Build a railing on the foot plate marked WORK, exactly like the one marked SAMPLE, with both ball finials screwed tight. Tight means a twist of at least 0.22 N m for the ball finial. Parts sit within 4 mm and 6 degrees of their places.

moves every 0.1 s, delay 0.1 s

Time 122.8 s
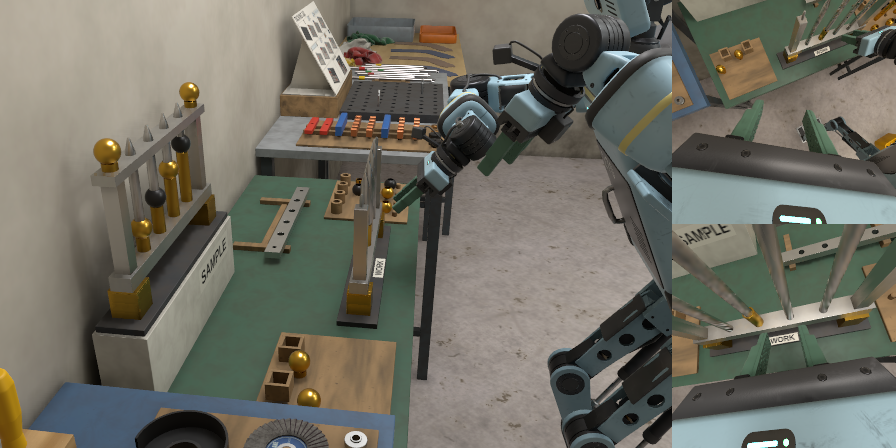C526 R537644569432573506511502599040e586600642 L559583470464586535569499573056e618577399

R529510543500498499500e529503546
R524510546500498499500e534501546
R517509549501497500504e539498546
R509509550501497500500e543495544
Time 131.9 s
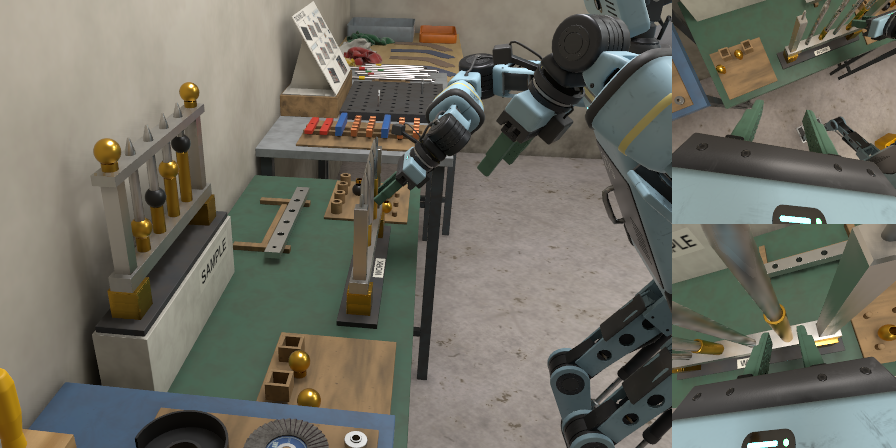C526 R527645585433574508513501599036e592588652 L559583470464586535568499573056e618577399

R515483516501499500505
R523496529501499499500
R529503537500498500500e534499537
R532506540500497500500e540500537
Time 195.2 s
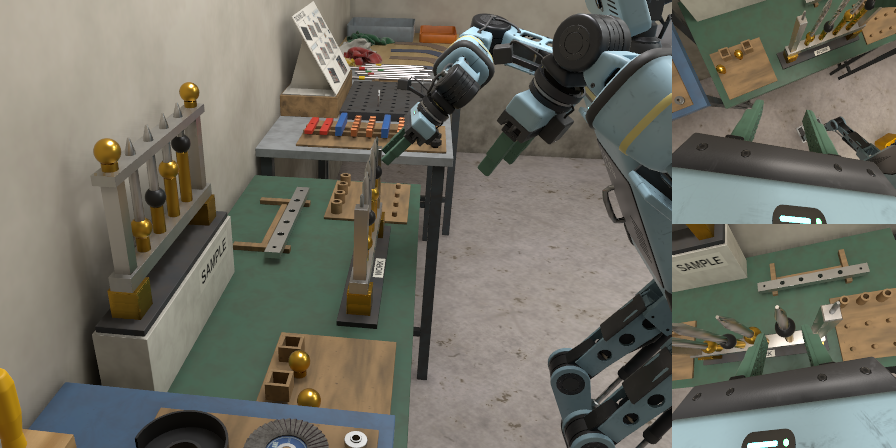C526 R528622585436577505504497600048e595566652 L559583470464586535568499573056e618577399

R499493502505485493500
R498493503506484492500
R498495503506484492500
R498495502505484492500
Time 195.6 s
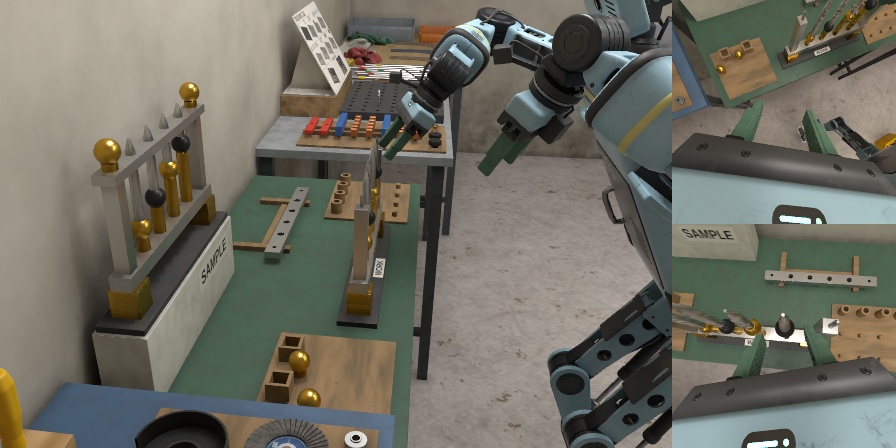C526 R527619586444583497480490597053e597564654 L559583470464586535568500573056e618577400

R498494502505484493500
R498494503506483493500
R499495504506483492500
R499495503506484492500e499496497
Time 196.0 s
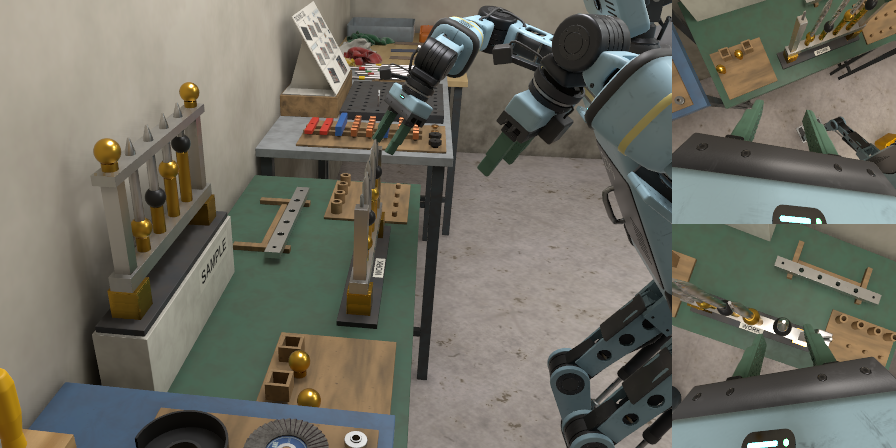C526 R526617587455589491455486588053e597563654 L559583470464586535568499573056e618577400

R498495503506484493500e498495495
R498494504506484493504
R499494504506484492500
R499494504505483493500
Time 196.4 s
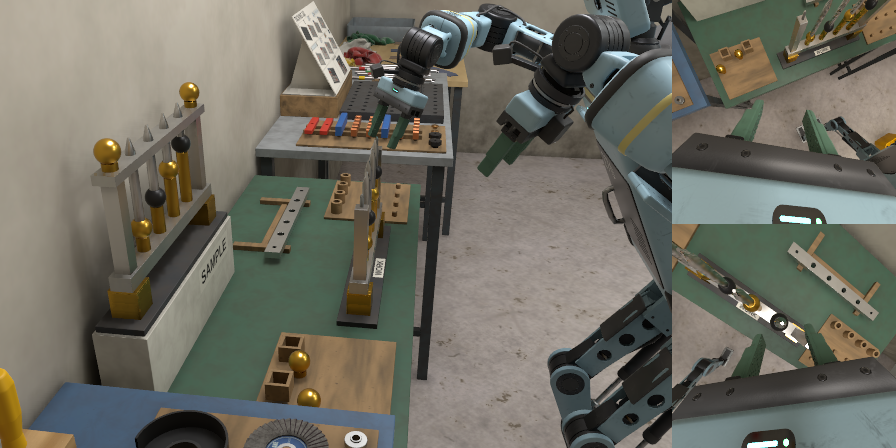C526 R526614589467594489433485573057e595562651 L559583470464586535568499573056e618577399

R499495504505483493500
R498494505506484492500
R498494504506484492500
R499494504506484493500
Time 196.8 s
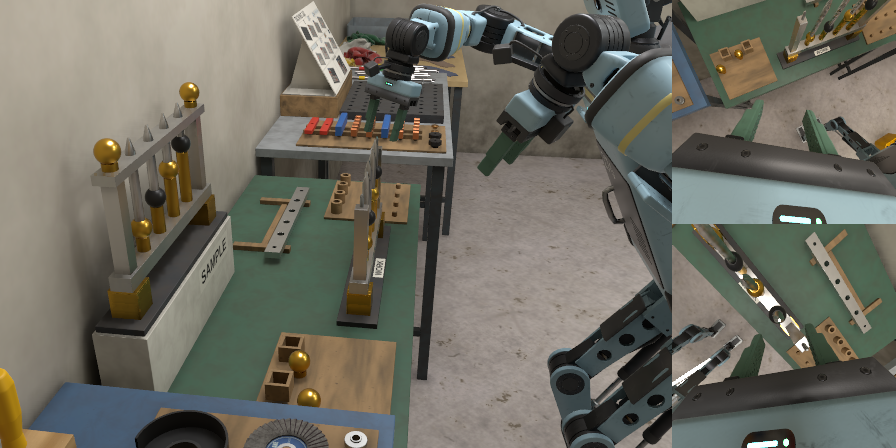C526 R525612591481598490416489552057e592562647 L559583470464586535568500573056e618577400

R499493504506484493500
R498493505506484493500
R498494505505484493500e493494484
R499494505505485493500e494495485
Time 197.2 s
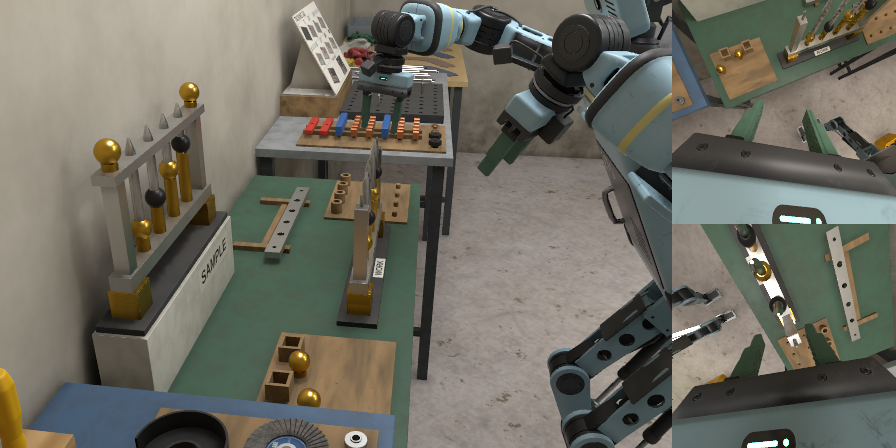C526 R524609593493600495404495529057e589561641 L559583470464586535568500573056e618577400

R499494504504488495500
R499498502503492497500
R499499501
hold
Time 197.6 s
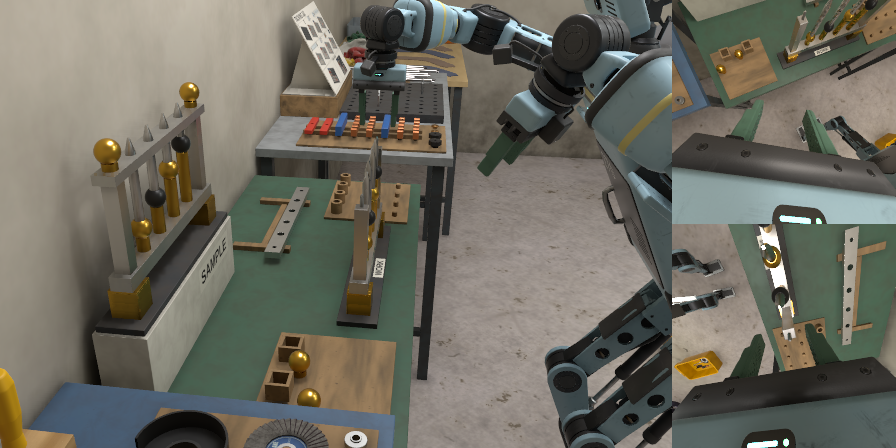C526 R524607594500600500401500513057e588560637 L559583470464586535568499573056e618577400

hold
R500500500500500500500 B501500500
B507498500
B518495500
B531491499
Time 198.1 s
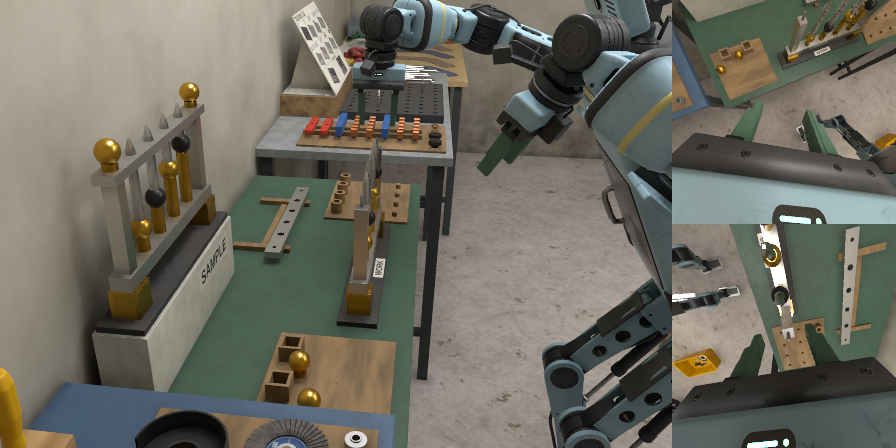C526 R523607594500600500401500513057e584560638 L558582471463586535568500573056e615577401

B543487499
B552485499
B557484499
B558483498
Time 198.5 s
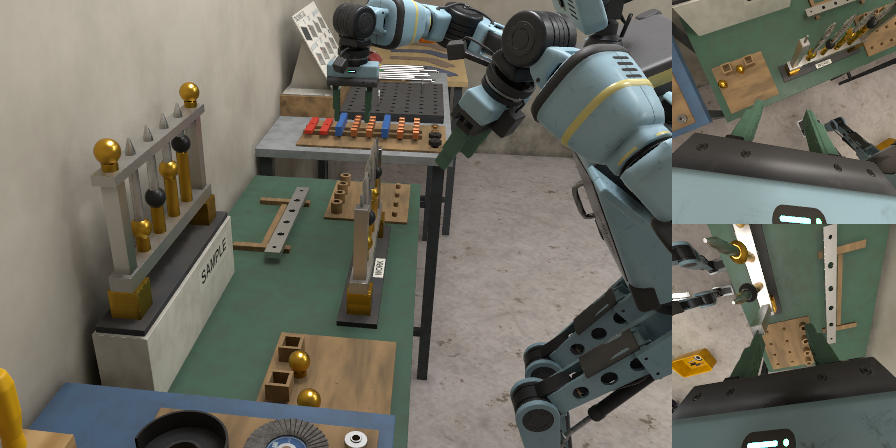C526 R503607604500600500401500514057e564560648 L539583480464586535569500573056e594577410

B557483499
B553484499
B546487499
B536490499
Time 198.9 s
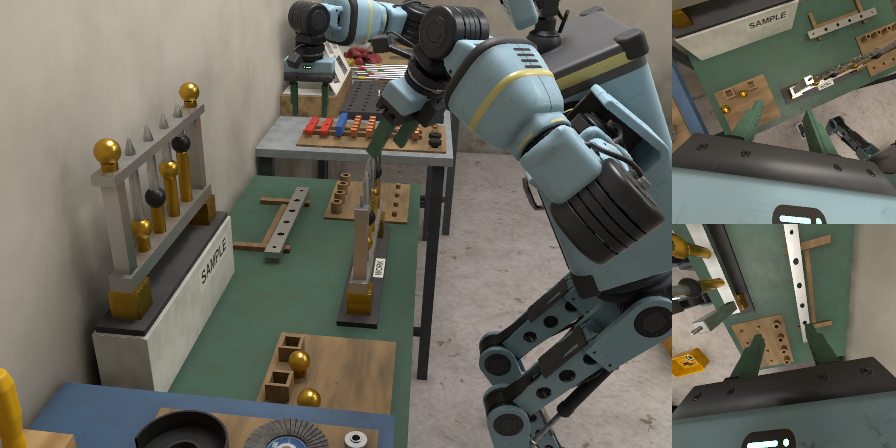C526 R480608615500600500401500514057e542560659 L515583491464587535569499572056e571577421

B524493499
B512496500
hold
hold
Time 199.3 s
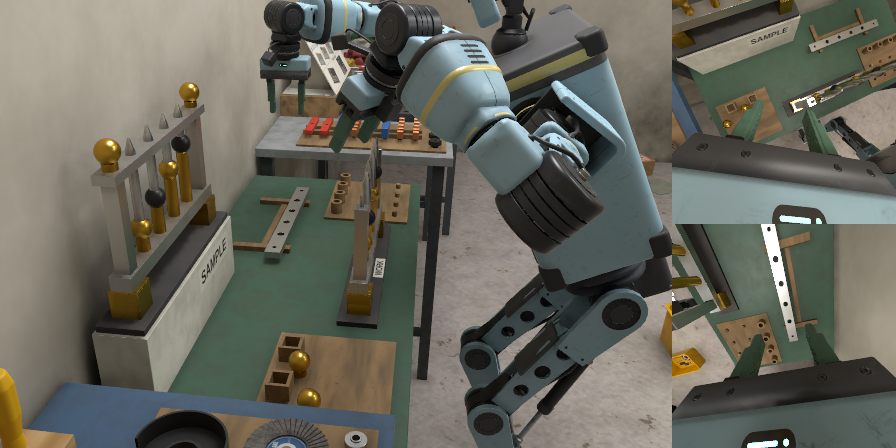C526 R471608620500600500401500514057e536560662 L506583495464587535569499572056e565577424

hold
hold
hold
hold
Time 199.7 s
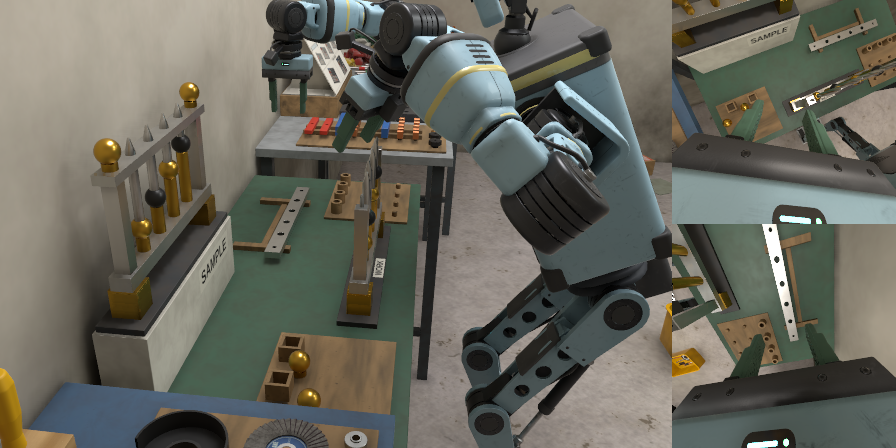C526 R472607619500600500401500514057e536560662 L507583495464586535569499572056e565577424

hold
R500507500
R500517500
R499530500
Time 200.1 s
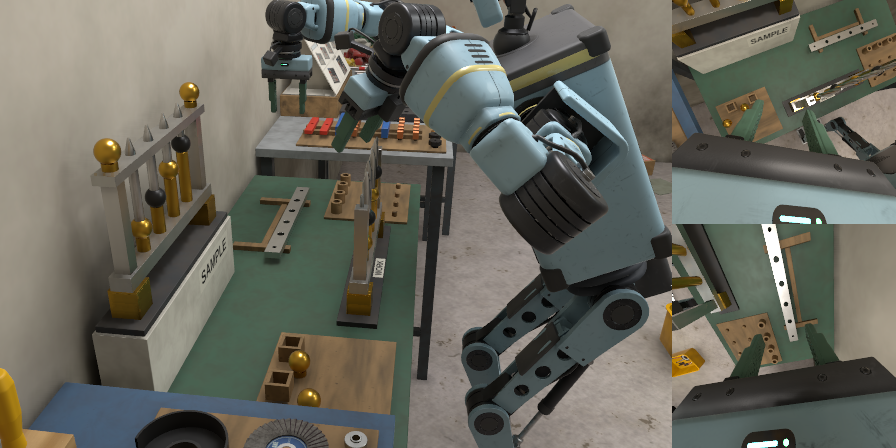C526 R472609619500600500401500514057e536562662 L507583495464586535569499572056e565577424

R499541499
R500547498e497520505
R500549499e496521503
R499549499e497521502
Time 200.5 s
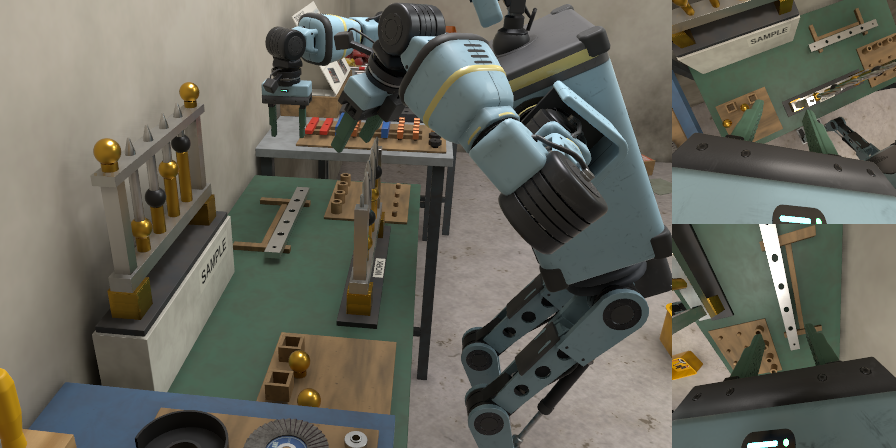C526 R472628619500600500401500514057e534571664 L506583495464586535569499572056e565577424

R500550499
R499549499
R500550499
R499547499e497523496
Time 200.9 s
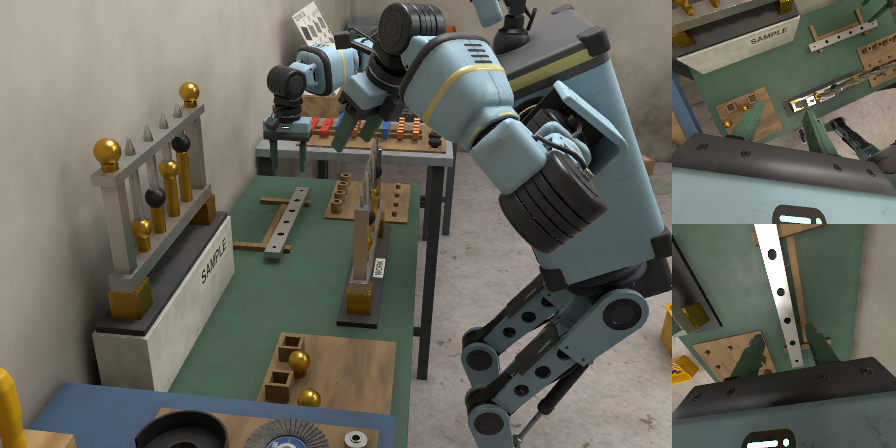C526 R472650618500600500401500514057e533582664 L507583495464586535569499572056e565577424

R500544499e496521494
R500533499e497517495
R500521500e498512497
R499509500e499505498
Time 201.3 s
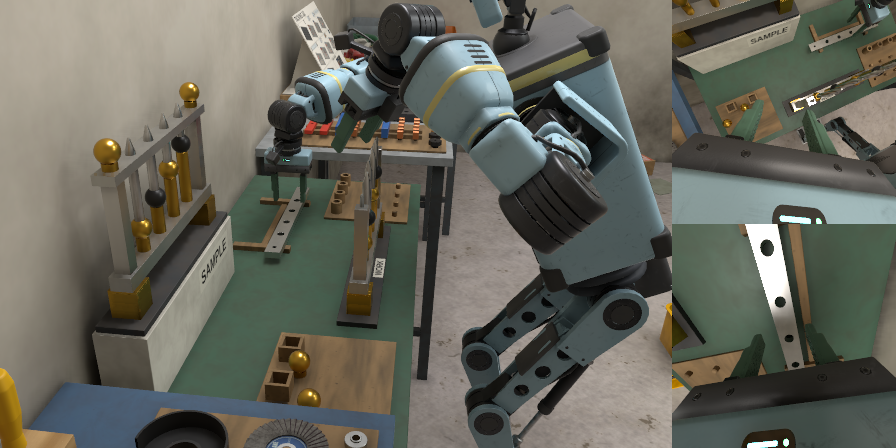C526 R472666618500600500401500514057e532590662 L506583495464586535569499572056e565577424

R500503500
hold
hold
R500505500
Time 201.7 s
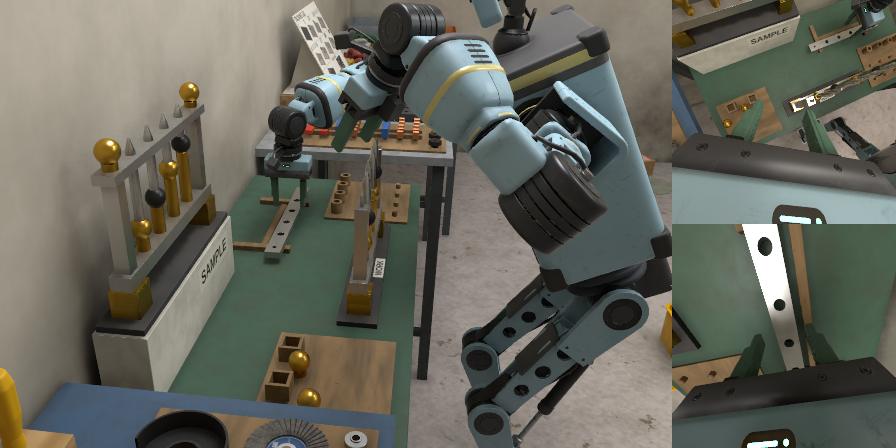C526 R472668618500600500401500514057e532590662 L507583495464586535569499572056e565577424

R500511500
R500518500
R500521499
R500518499499500500500
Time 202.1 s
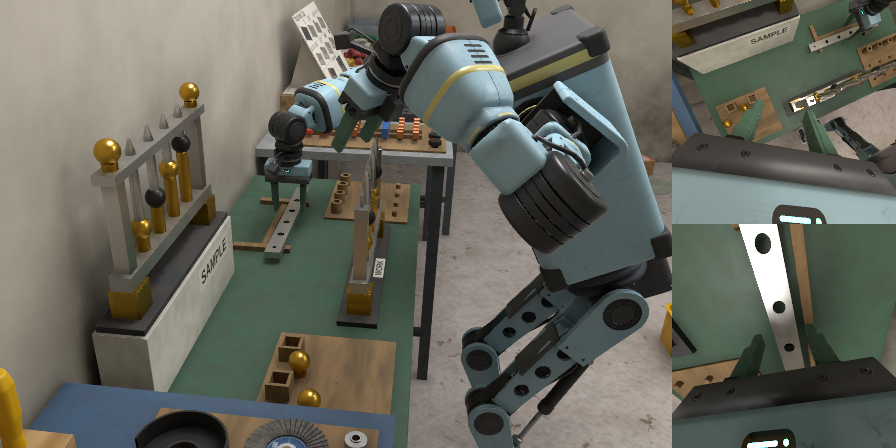C526 R472674618500600500401500514057e531594660 L507583495464586535569499572056e565577424

R500513500
R500507501500500500500
hold
hold
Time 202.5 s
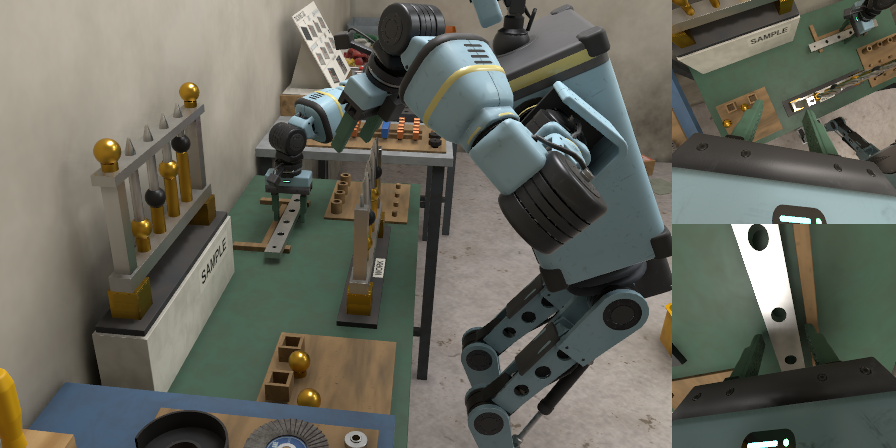C526 R472679618500600500401500514057e531597660 L507583495464586535569499572056e565577424

R500500500500500500460
R500500500500500500460
R500500500500500500460
R500500500500500500460
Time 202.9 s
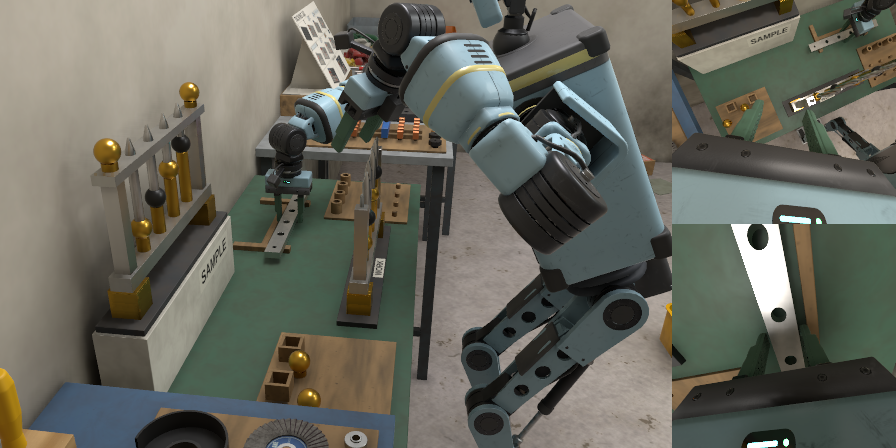C526 R472679618500600500401500514036e531597660 L507583495464586535569499572056e565577424

R500500500500500500490
R500500500500500500490
R500498500500500500490
R500492500
R500483499e500488502
R501470494e499480502
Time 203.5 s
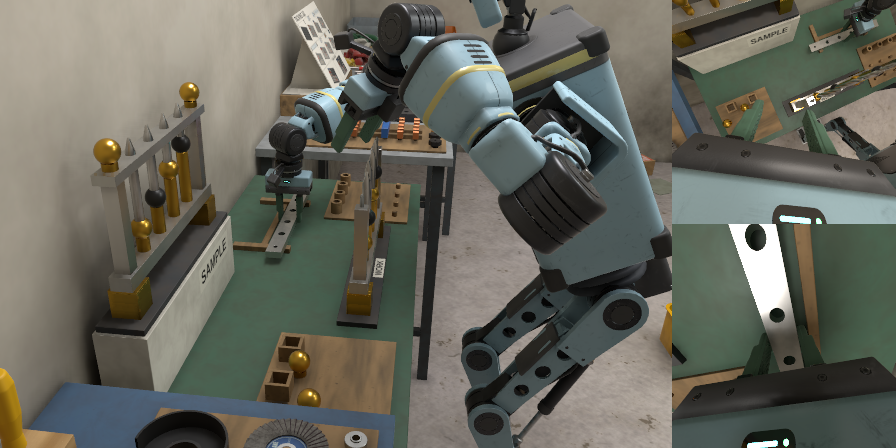C526 R472677618500600500401500514036e531594660 L506583495464586535569499572056e565577424

R504459489e499477502
R507456481e499476499
R509457473e497476493
R511461469e496480490
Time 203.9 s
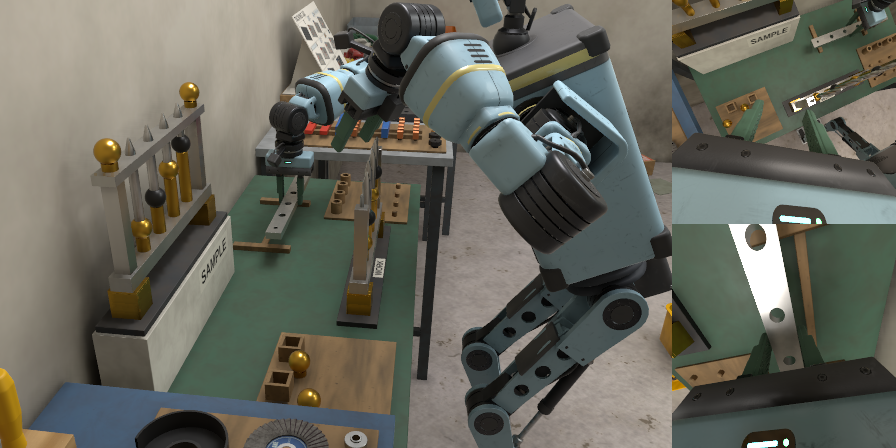C526 R474660612500600500401500514036e531584660 L506583495464586535569499572056e565577424

R512461469e497480490
R514461469e498478489
R516461469e498477487
R520464470e499479488
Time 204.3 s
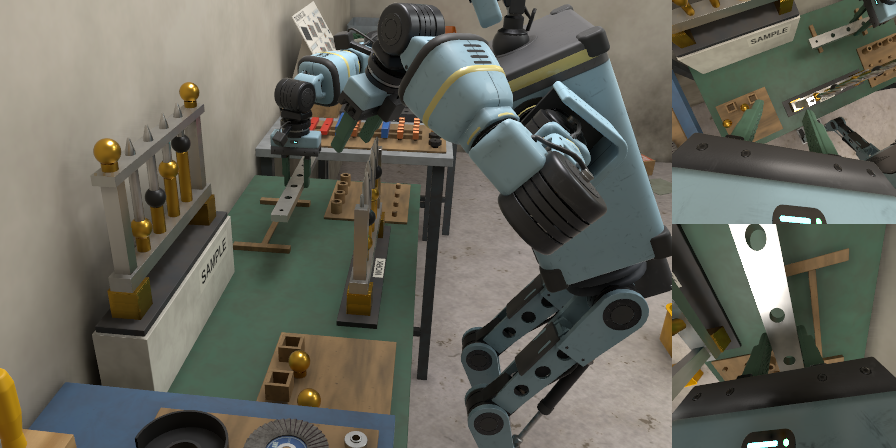C526 R480643598500600500401500514036e530575655 L506583495464586535569499572056e565577424

R523465471500500500500e500479489
R525466471e500481490
R528467472e502479489
R530468472
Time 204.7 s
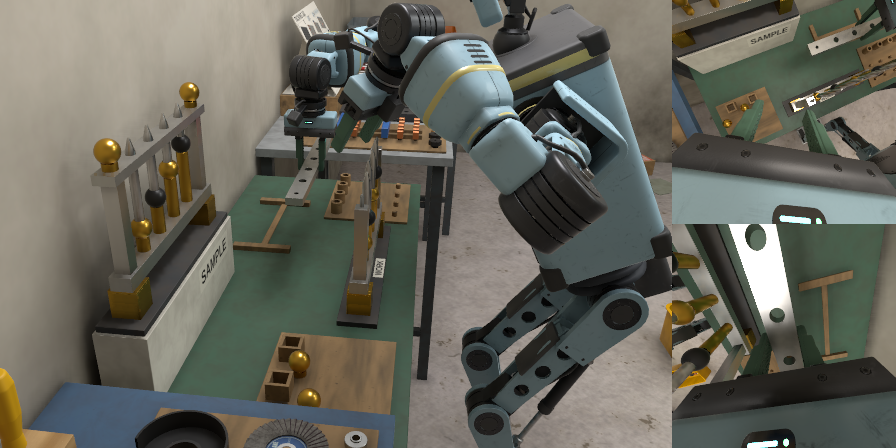C526 R490628585500600500401500515036e530566650 L506583495464586535569499572056e565577424

R531470472
R531470473
R532471474
R533471474e505479484
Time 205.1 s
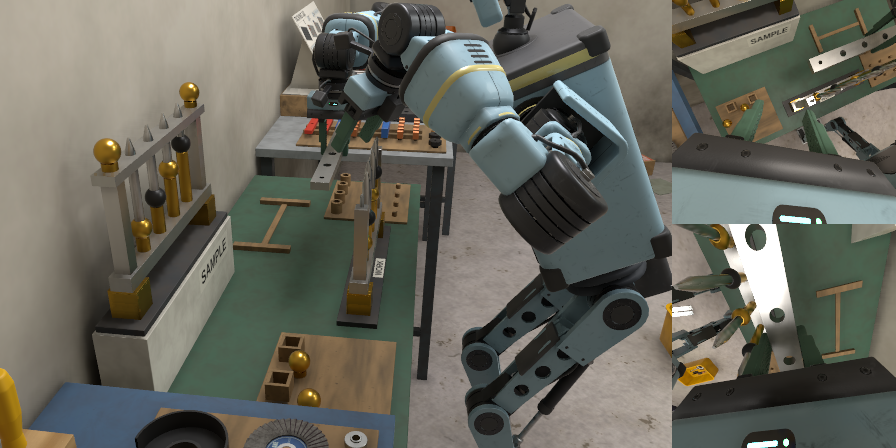C526 R504615573501600500401501515036e531558644 L506583495464586535569499572056e565577424

R532473474e506478483
R528482478500500501500
R522493483
R512505490
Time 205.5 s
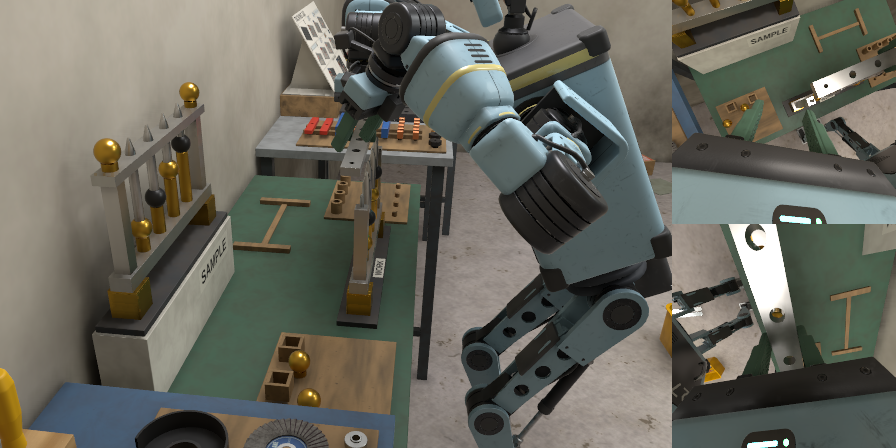C526 R517605562500600500401500515036e533551638 L507583495464586535569499572056e565577424

R504511496
R501509499
hold
hold
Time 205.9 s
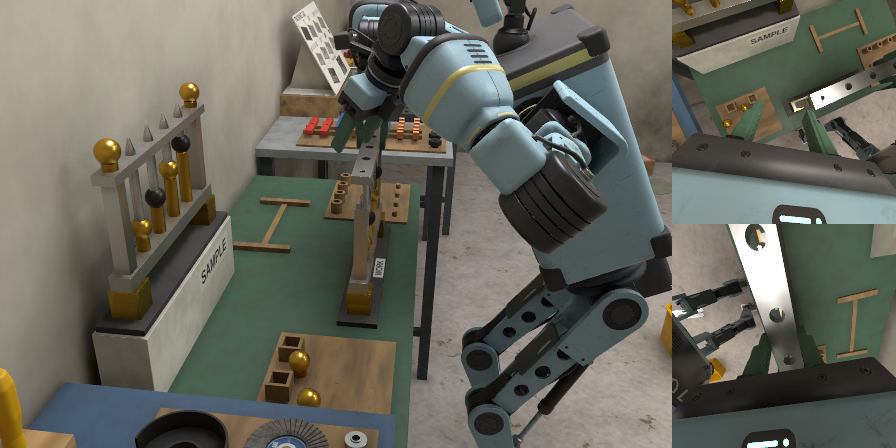C526 R519609561500600500401500515036e532553637 L506583495464586535569499572056e565577424

hold
R500499500
R500501500
R500504500500499499500
R500505499
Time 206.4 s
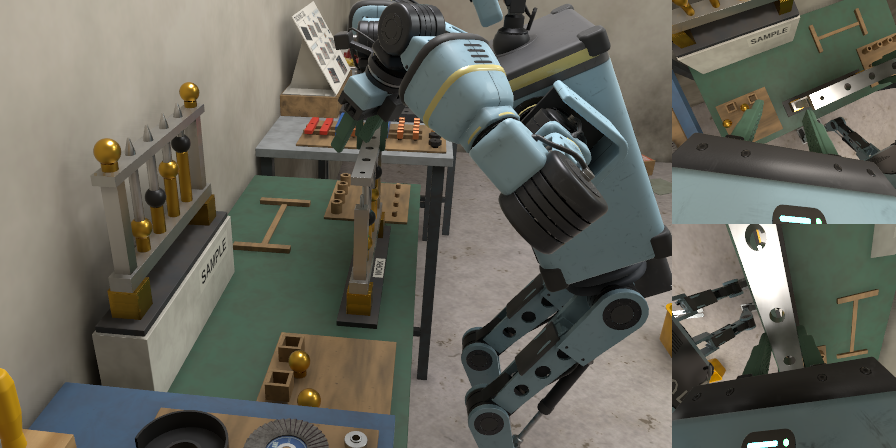C526 R519610560501600500401501514036e532553637 L507583495464586535569499572056e565577424

R500504499
R500504500500500499500
R500505500
R500505500
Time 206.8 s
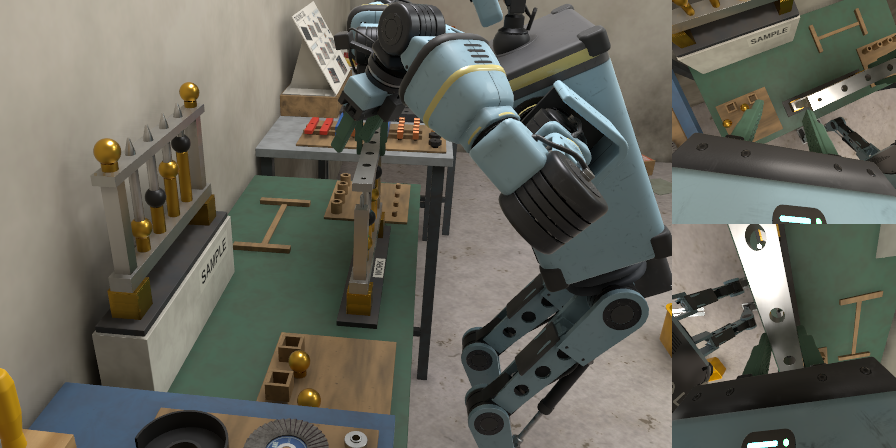C526 R519612560502600500401502514036e531555637 L507583495464586535569499572056e565577424

R500504500
R500504500
R500505500
R500505500
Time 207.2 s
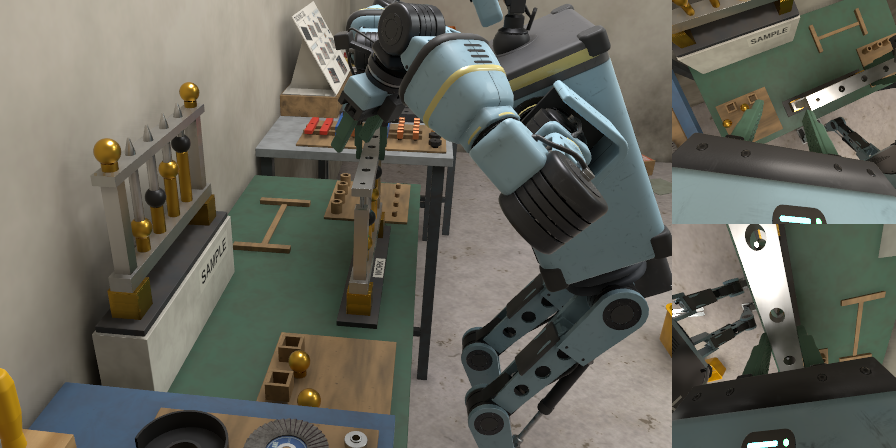C526 R519615560502600500401502514036e531556637 L506583495464586535569499572056e565577424

R500504500
R500504500
R500505500e501498501
R501505500e501498501
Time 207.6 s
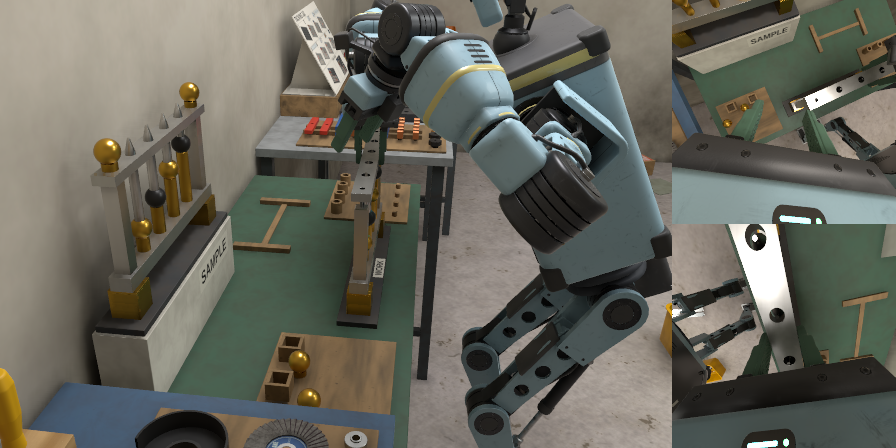C526 R519618560502600500401502514036e530557637 L506583495464586535569499572056e565577424

R501504500
R500504500
R500504500
R500504500
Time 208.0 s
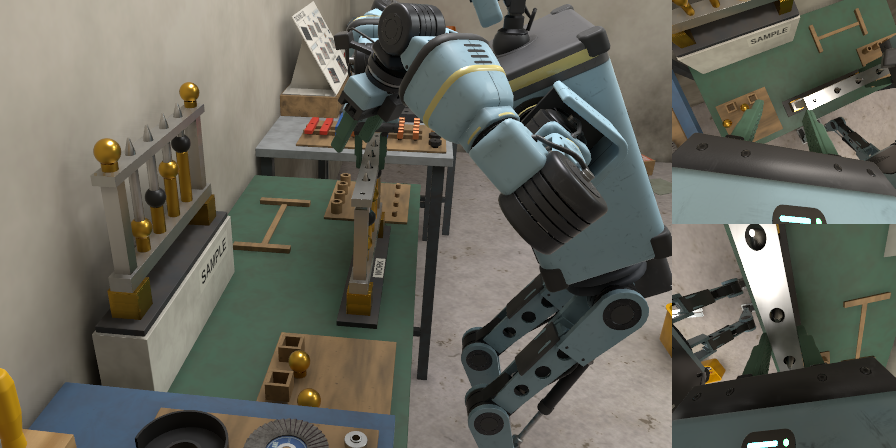C526 R519620560502600500401502514036e530558636 L506583495464586535569499572056e565577424

R500505500
R500505500
R500504500
R500504500
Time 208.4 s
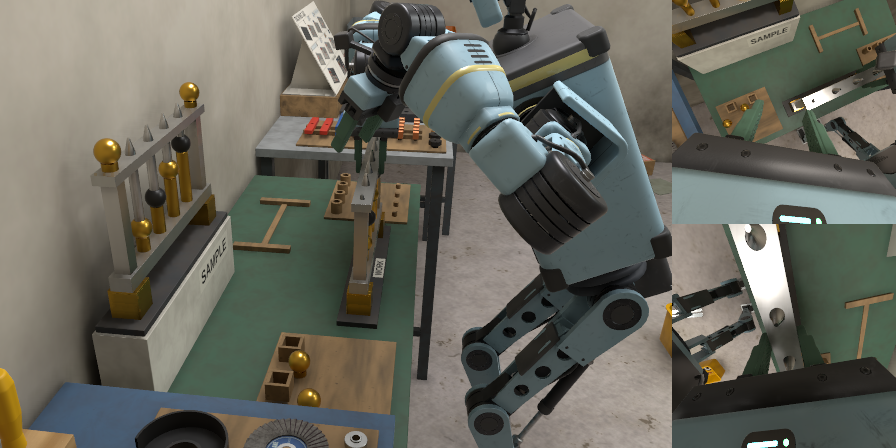C526 R519622560502600499401502514036e530559636 L506583495464586535569499572056e565577424

R500504500
R500505500500500500500
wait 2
R499499500
hold
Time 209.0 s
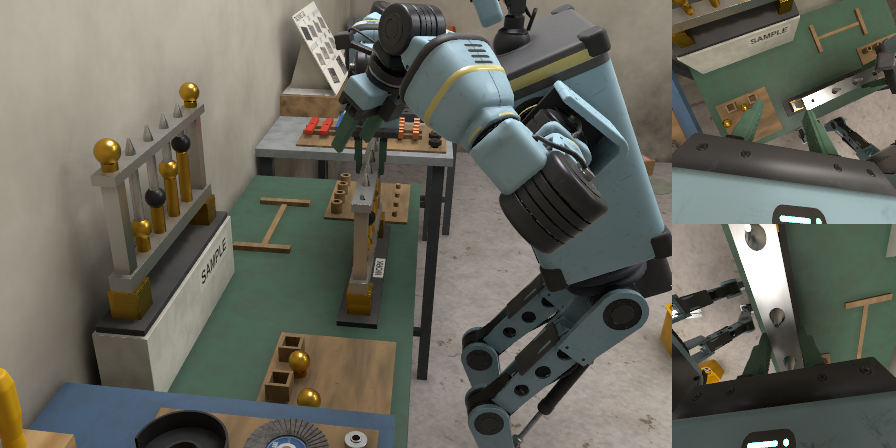C526 R519622560502600500401502514036e530559636 L507583495464586535569499572056e565577424

hold
hold
R500499500500500500514 L500500500
R500500500500500500512 L499504499500498499500
L498509497500494498500
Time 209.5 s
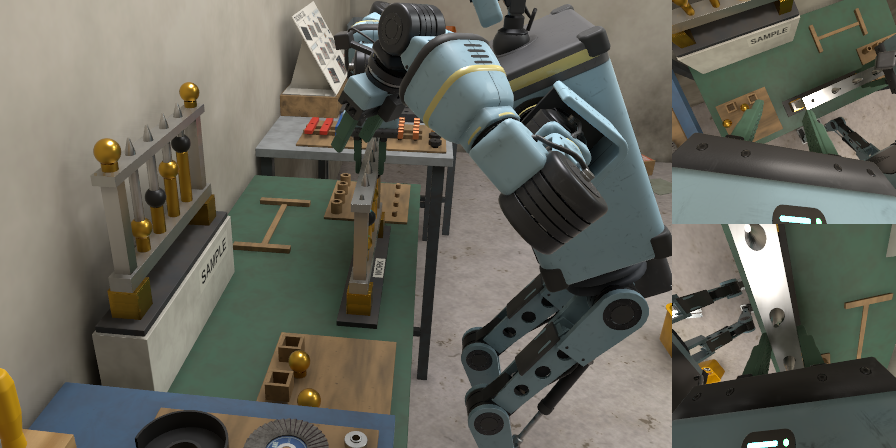C526 R519622560502600499401502514048e529559636 L506583495464586535569499573056e565577424

R501496500 L496516494501490497500
R501490500 L494521493501486496500
R501485501500501500500 L493524492501484495500
R500483503500503500500 L493526491501483494500
